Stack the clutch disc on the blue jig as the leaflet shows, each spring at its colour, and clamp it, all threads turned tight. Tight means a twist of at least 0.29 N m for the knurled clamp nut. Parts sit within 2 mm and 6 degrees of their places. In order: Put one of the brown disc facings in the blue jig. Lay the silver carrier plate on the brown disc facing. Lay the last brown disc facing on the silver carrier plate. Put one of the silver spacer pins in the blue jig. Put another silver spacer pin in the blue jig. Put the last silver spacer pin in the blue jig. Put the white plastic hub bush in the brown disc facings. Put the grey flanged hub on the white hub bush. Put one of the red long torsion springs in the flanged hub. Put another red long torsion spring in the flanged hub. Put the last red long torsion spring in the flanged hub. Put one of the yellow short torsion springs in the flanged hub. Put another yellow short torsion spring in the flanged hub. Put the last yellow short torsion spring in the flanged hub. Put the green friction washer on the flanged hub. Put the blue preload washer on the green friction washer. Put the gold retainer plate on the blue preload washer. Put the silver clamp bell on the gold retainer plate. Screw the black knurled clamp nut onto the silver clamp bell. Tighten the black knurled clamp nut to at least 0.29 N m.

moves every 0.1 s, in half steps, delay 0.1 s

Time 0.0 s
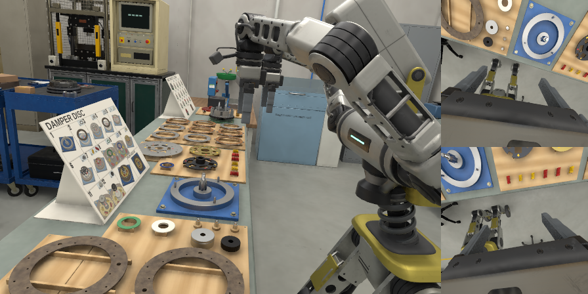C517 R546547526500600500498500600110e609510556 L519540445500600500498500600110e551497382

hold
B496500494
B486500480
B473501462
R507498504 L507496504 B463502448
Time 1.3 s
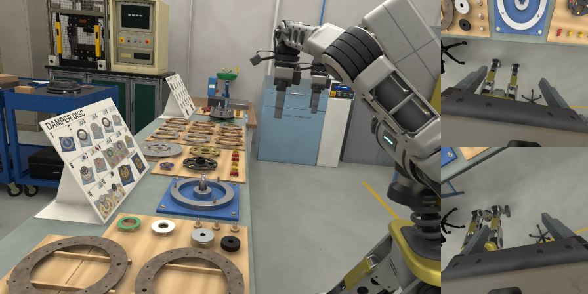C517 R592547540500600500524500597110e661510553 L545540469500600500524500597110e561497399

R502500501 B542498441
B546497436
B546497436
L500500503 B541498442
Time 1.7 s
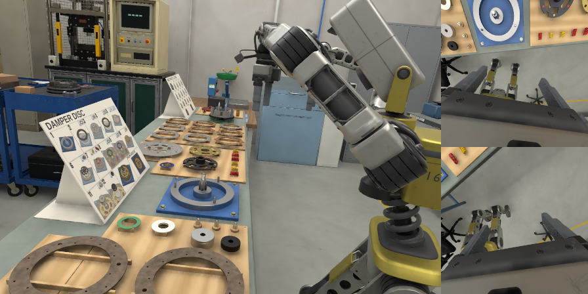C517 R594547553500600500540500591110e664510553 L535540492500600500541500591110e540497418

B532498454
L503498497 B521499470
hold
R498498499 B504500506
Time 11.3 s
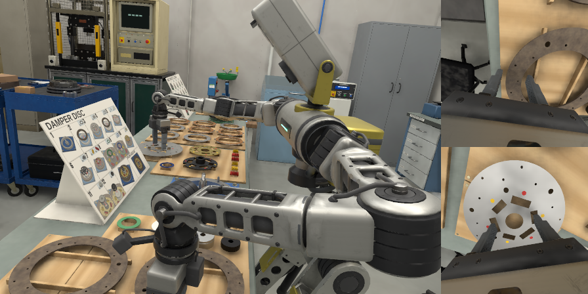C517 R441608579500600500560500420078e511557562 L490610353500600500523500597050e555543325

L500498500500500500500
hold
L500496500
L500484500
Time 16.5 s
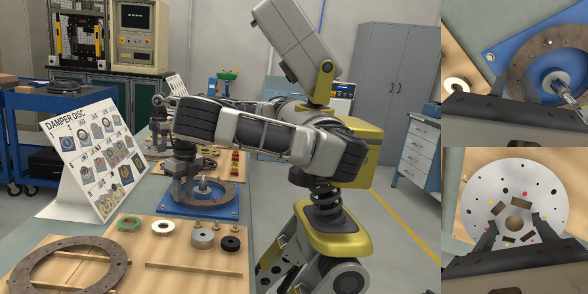C517 R441610579500600500560500420073e511558561 L481608458500600499566500575043e493532390

hold
R500492500 L500494500
R500478500 L500484500
R512468489499504502500 L494482482500506500507
R534470471499508502500 L487488450500516500500
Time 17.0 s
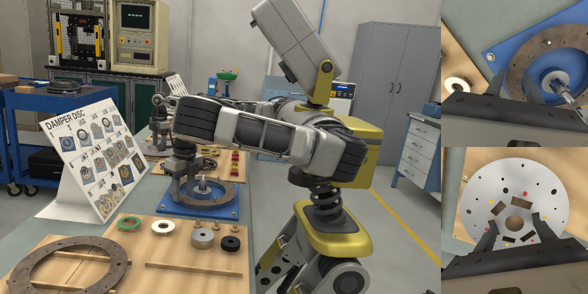C517 R441609579500600500560500420073e511557561 L481607458500600500566500575043e493531390

R556474458500510500500 L480492429500522500500e514492439
R566476445500514500500 L476496413500528500500e521494424
R576476436500516500500 L472500399500532500500e526502418
R582478428498516499500 L469504389500534500500e533508413
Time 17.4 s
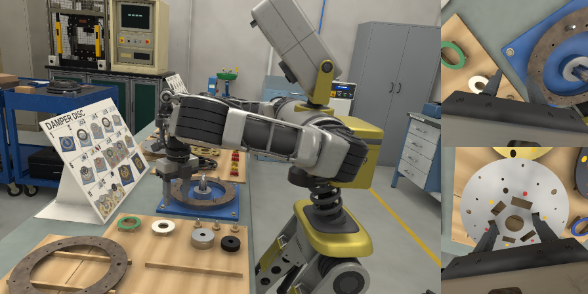C517 R451604571499600501553501415073e523558571 L477605444500600500577500564050e496530377

R582478425498516499500 L468504388500534500500e537510417
R578478424498516499500 L468506388500534500500e540510426
R575478422498516499500 L468504388500534500500
R572478419498516499500 L468504388500534500500
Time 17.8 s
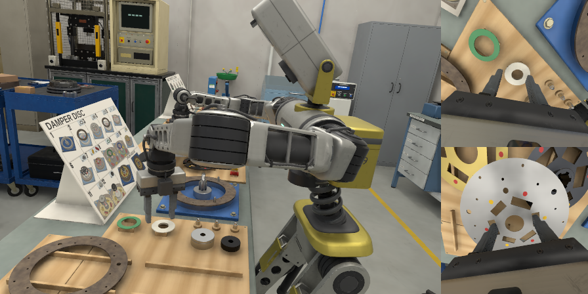C517 R468601555500600501542501409073e536556578 L470606420500600500591500542050e504532359

R569478417499516502500 L468504388498534499500
R564478413499518502500 L466504387497534500500
R561478410498518499500 L468504388499534502500e537508461
R556478406498516499500 L473506400500536500500e528506472
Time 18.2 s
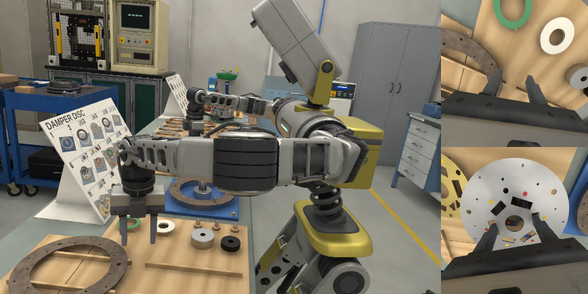C517 R483597537499600501530501405073e540555580 L462606395500600500598500518050e513536347

R549478403498516499500 L478506420500536500500e521504481
R544478399498516499500e433516468 L487506450499524502500e509508489
R537478396500516500500e421504458 L492502481499510502500e504506498
R526482392499516502500e411486448 Le499500502
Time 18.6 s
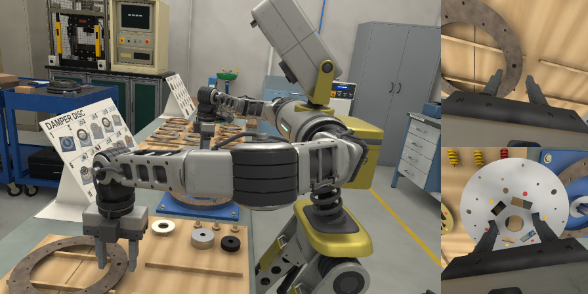C517 R494593516500600500517500402073e530557576 L458608378500600500600500494050e518537342

R516488389497516500500e407472437
R505492390498516499500e408464427
R495494390498516499500e412468412
R487498399500516500500e424482409
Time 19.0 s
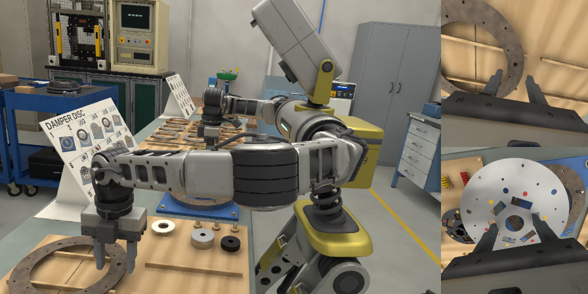C517 R498591493500600500505500400073e511553562 L457608378500600500600500493050e518537342

R483500414499516502500e444488420
R486500445499512502500e468486453
R493496476e488488483
Re498498496
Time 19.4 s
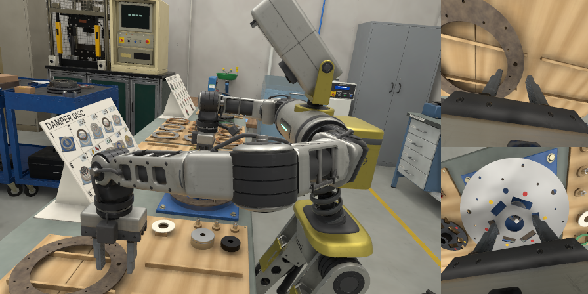C517 R495592476500600500494500400073e498550547 L457608378500600500600500493050e518537342

R498496499
hold
hold
R503516500500498500500 L500510500
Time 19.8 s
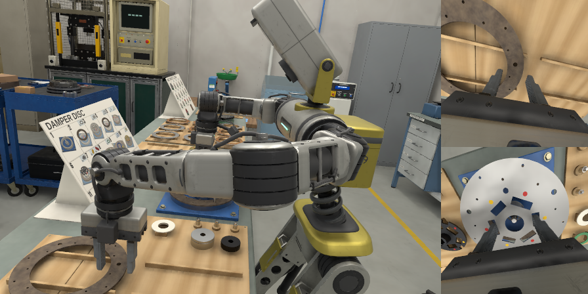C517 R495591475499600500493500400073e498550546 L457608378500600500600500493050e518536342

R503538500 L499518502
R502548501 L499514502
R500544500
R502534501
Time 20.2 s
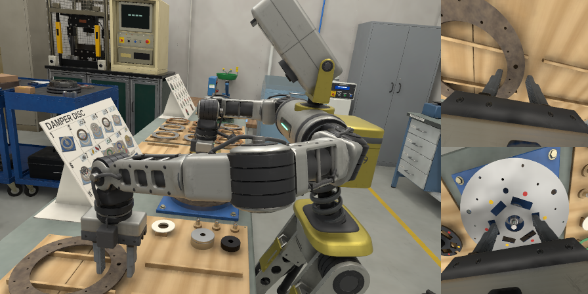C517 R495599475500600500494500400073e499553546 L457610378500600500600500493050e517538342

R500524500
R500518500
R500516500
R500508500
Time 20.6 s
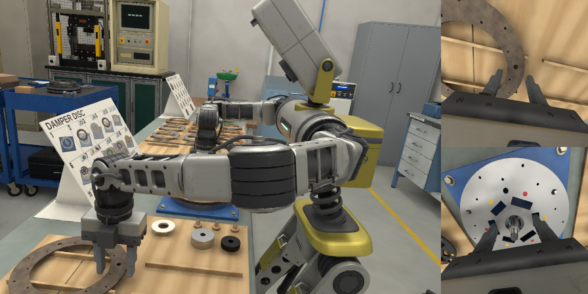C517 R495606475500600500494500400073e499557547 L457610378500600500600500493050e517538342

hold
hold
R500500500500500500510 L500500500500500500473
R500500500500500500505
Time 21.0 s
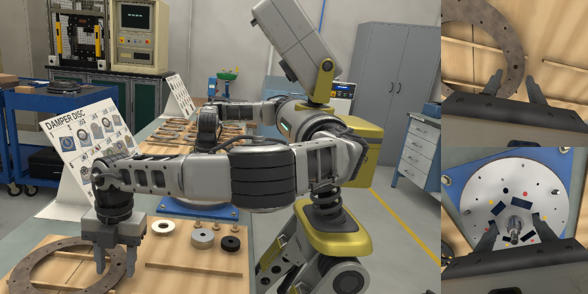C517 R495607475500600500494500400073e500558547 L457610378500600500600500493050e517538342

hold
hold
R500484500 L500492500
R500450500 L500478500
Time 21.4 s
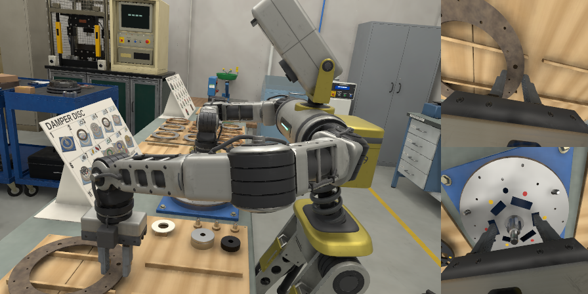C517 R495607475500600500494500400078e500558547 L457610378500600500600500493033e517537342

R501426498e492456501 L511468522500496500500
R503420500 L533472558500488500500
R498438524500492500472 L548478586500482500500
R493472569500480500500 L552480597500480500500
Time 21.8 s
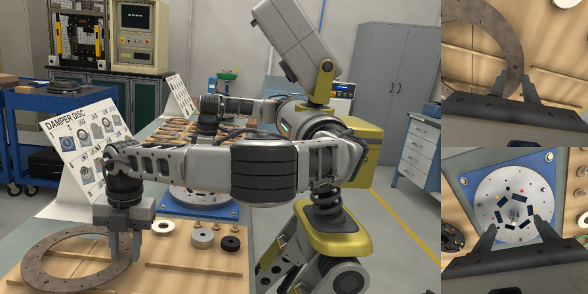C517 R495592475499600500495500400078e498550546 L462605386500600500600500500033e518536343

R492498602500472500500 L552480597500482500500e480478525
R491508612501470498500 L552480597500482500500e475476531
R490512613501470498500 L552480597500480500500e470480537
R490516613500470500500 L549482597502480501500e466480545
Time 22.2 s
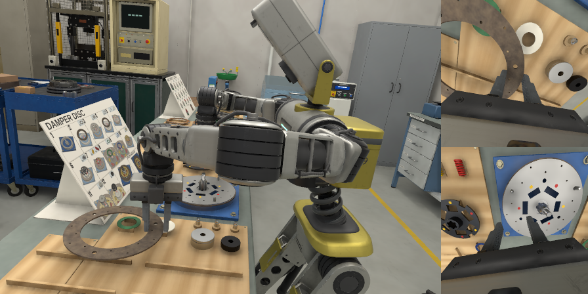C517 R494591497500600500515500401050e511549563 L473601407500600499599500514033e513531348

R490520613500470500500 L549482597502482501500e465476552
R490522610502468501500 L549480597501482498500e465474559
R490522610502468501500 L547480598501482498500e464476569
R491522612501470498500 L547480598500480500500e465478577
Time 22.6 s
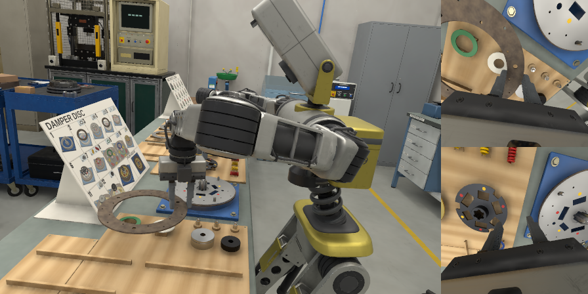C517 R491595521499600499537500407050e533549578 L484597428501600500596499528033e505526359

R492520602501470498500 L548480599502480501500e468480583
R493516585502468501500 L545482599502482501500e475476588
R494510555502476501500 L544482598500482500500
R498504524500488500500 L544484601500480500500
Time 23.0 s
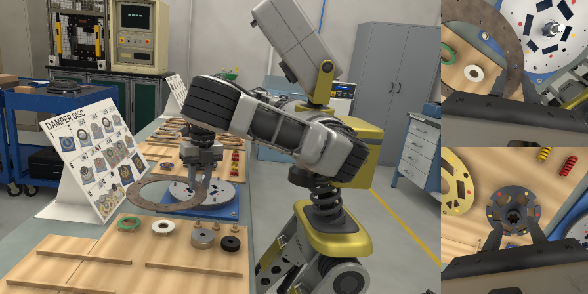C517 R490599542500600500557500418050e548547583 L495593450500600499591500542033e499521378

L544488601502480501500
L544494601502482501500
L541510598502482501500e503498603
L539532594502482501500e507508602
